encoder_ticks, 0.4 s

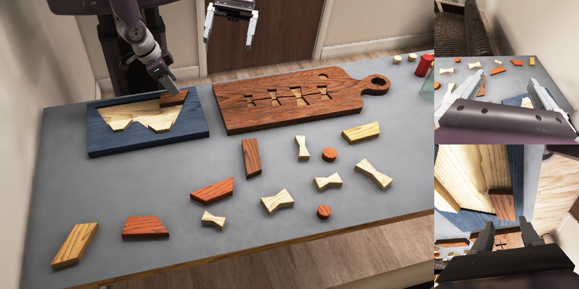R joints -42 15 87 70 118 19 -162, 260 77 88, 2 40 -92, -100 5 0, 53. L joints 33 -12 71 110 -68 -57 -162, 404 205 309, 76 -43 -48, -45 -89 9, 94. Torso joints 885. Base. Camera 1165 -41 828, -64 18 -75, 28 96 -1
1568,2217,3033,2848,3396,2259,204,53,2423,1906,2857,3303,1270,1401,201,94,885,0,0,2048

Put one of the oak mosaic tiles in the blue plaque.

1566,2222,3028,2848,3394,2257,208,53,2427,1910,2856,3300,1265,1400,203,94,885,9,25,2056
